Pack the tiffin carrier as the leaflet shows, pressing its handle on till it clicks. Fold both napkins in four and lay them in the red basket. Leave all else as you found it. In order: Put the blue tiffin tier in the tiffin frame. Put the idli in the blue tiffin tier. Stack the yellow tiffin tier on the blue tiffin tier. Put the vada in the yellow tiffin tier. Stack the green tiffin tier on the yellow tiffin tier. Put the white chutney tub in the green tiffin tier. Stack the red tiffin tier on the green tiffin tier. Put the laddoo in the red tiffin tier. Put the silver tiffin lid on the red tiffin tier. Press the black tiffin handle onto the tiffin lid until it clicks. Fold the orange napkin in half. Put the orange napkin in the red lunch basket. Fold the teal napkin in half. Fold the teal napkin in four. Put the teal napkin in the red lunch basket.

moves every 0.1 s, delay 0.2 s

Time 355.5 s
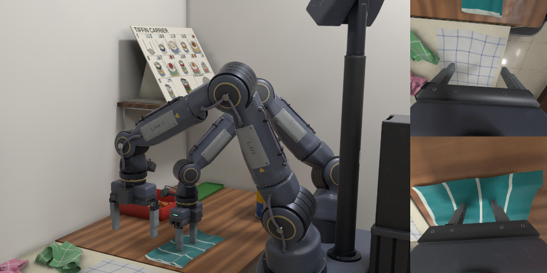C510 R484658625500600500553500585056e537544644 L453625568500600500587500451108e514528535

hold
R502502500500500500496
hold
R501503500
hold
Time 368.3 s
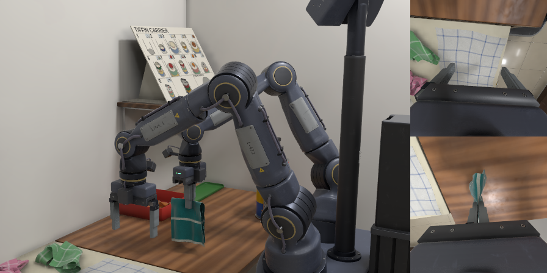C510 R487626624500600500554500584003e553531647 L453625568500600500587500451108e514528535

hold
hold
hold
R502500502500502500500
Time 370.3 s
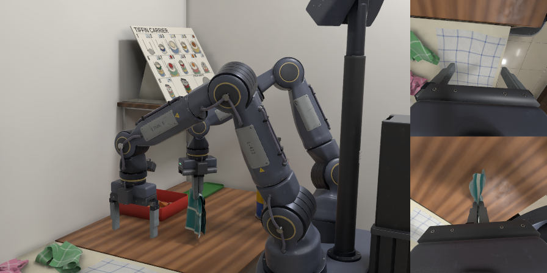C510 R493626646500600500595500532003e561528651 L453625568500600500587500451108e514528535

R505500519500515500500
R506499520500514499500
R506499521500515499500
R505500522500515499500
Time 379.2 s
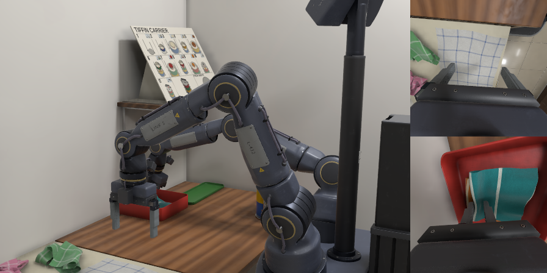C510 R442651715471594516583533455023e526572671 L453625568500600500587500451108e514528535

R499497502501500502500
R497496502501500503500
R495496503502501504500
R494496504502501504500
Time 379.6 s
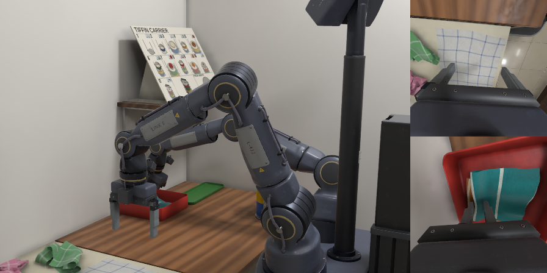C510 R441650716469593517582535455023e526571671 L453625568500600500587500451108e514528535

R493495504503500504500
R495493504502500504500
R496492502502500503500
R498490502501500503500
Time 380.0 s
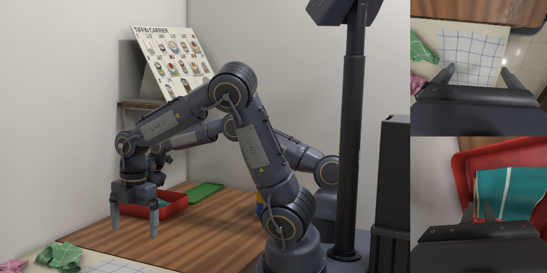C510 R438648717464591520580541456023e526571671 L453625568500600500587500451108e514528535

R499490500
R500489500501500502500
R500490500
R501490501501500501500
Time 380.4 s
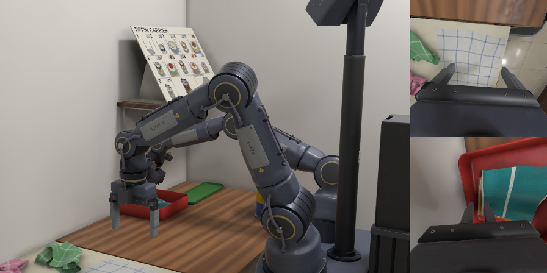C510 R437644718461590521578544456023e527569671 L453625568500600500587500451108e514528535

R501492501
R501494500500500501500
R501496500500500501500
hold
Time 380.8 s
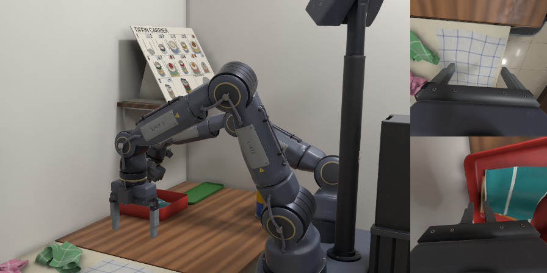C510 R437641718460589522578545457023e528567670 L453625568500600500587500451108e514528535

hold
hold
R504496497
R509492495500500499503
R514487491
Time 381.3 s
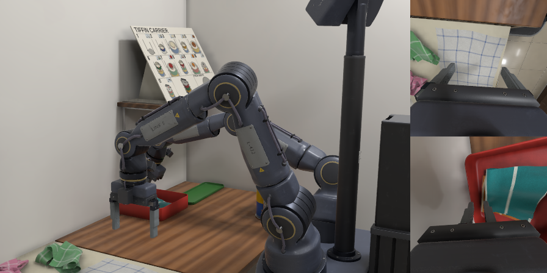C510 R437641718460589522578546457023e528566670 L453625568500600500587500451108e514528535

R518485487499500498509
R522483481498500497500
R526484477497500495513
R528488474497500494500
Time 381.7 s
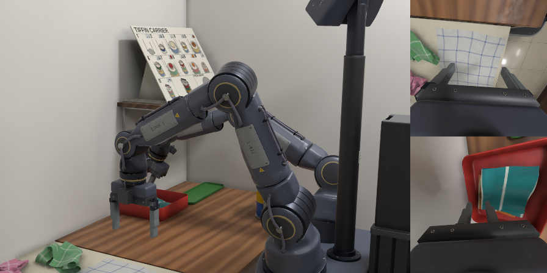C510 R443636714462590521579544457032e533557667 L453625568500600500587500451108e514528535

R529491471497500493512
R528494470496500493500
R527494470496500493512
R527494469496500493500
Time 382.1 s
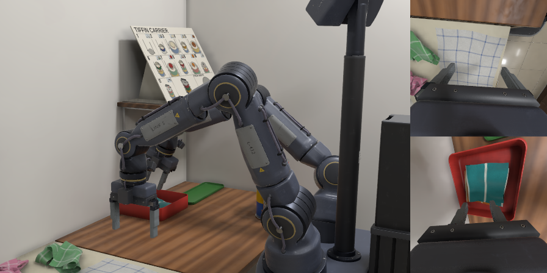C510 R453632703469593518582536455057e539547661 L453625568500600500587500451108e514528535

R527494468496500493509
R525494469496500493500
R524494468496500493508
R523495467496500494500
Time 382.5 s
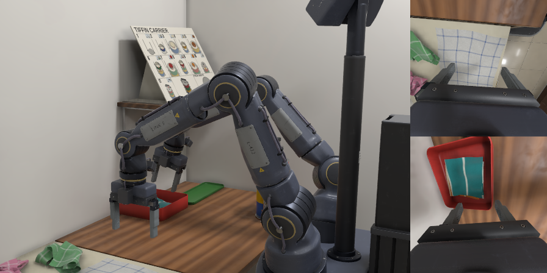C510 R464629690478597512585525453078e544540656 L453625568500600500587500451108e514528535

R523494466497500494509
R524494466497500493500
R523494467496500493508
R522495467496500494500
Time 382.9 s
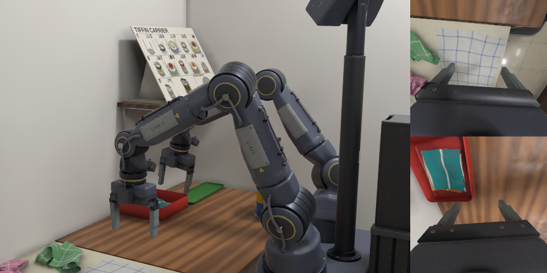C510 R473627676487599508587515452095e550534651 L453625568500600500587500451108e514528535

R522495468496500494505
R520495471497500495500
R516495477497500496500e508496498
R512497483498500497500e505498499
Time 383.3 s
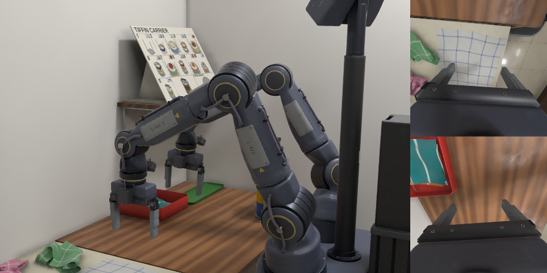C510 R482625663496600503587505452108e554531647 L453625568500600500587500451108e514528535

R508498490499500497500e502499500
R504498495e500499499
R502499498
hold
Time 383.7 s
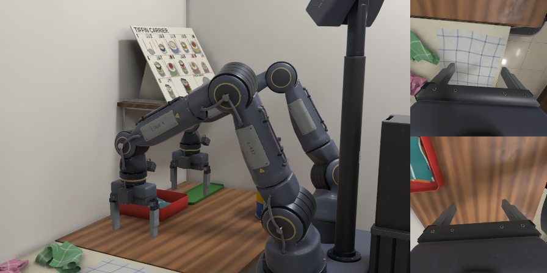C510 R486624657500600501588500452108e556530647 L453624568500600500587500451108e514528535

hold
hold
hold
hold
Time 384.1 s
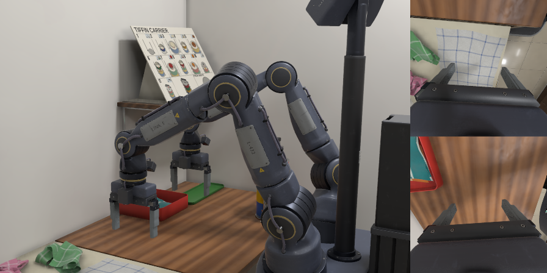C510 R486624657500600500588500452108e556530646 L453625568500600500587500451108e514528535

hold
hold
hold
hold
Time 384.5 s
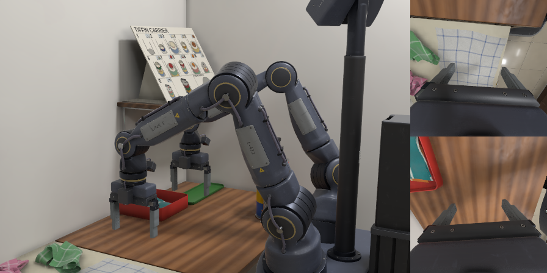C510 R486624657500600500588500452108e556530646 L453625568500600500587500451108e514528535

hold
hold
hold
hold
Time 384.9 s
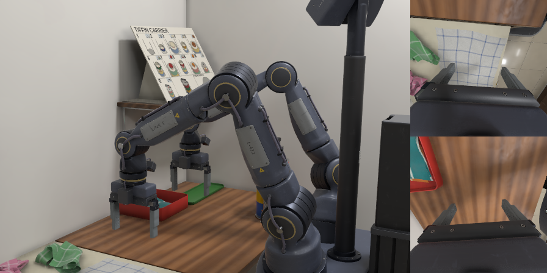C510 R486624657500600500588500452108e556530646 L453625568500600500587500451108e514528535

done
